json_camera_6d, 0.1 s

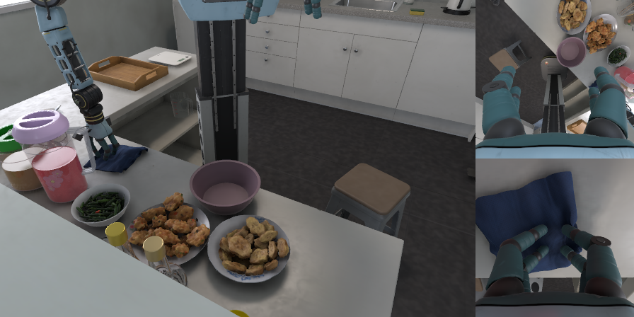R -474 -20 1136, 1 80 60, -87 -29 39, 20, tips 19 -18 131, 19 18 131, -19 17 131, -19 -18 131. L 88 -289 625, 1 80 60, -96 17 -21, 112, tips 19 66 131, 19 -66 131, -19 -66 131, -19 66 131. Camera 678, -1 -80 -60
{"right": {"position": [-0.474, -0.020, 1.136], "rotation": [-0.487, 0.526, -0.697, -0.873, -0.287, 0.394], "gripper": 0.020, "thumb": [0.019, -0.018, 0.131], "index": [0.019, 0.018, 0.131], "middle": [-0.019, 0.017, 0.131], "ring": [-0.019, -0.018, 0.131]}, "left": {"position": [0.088, -0.289, 0.625], "rotation": [0.270, 0.576, -0.771, -0.963, 0.167, -0.211], "gripper": 0.112, "thumb": [0.019, 0.066, 0.131], "index": [0.019, -0.066, 0.131], "middle": [-0.019, -0.066, 0.131], "ring": [-0.019, 0.066, 0.131]}}

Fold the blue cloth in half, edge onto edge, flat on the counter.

{"right": {"position": [-0.482, -0.020, 1.139], "rotation": [-0.487, 0.525, -0.698, -0.873, -0.287, 0.393], "gripper": 0.020, "thumb": [0.019, -0.018, 0.131], "index": [0.019, 0.018, 0.131], "middle": [-0.019, 0.020, 0.131], "ring": [-0.019, -0.018, 0.131]}, "left": {"position": [0.088, -0.289, 0.625], "rotation": [0.270, 0.576, -0.772, -0.963, 0.167, -0.212], "gripper": 0.112, "thumb": [0.019, 0.066, 0.131], "index": [0.019, -0.066, 0.131], "middle": [-0.019, -0.066, 0.131], "ring": [-0.019, 0.066, 0.131]}}
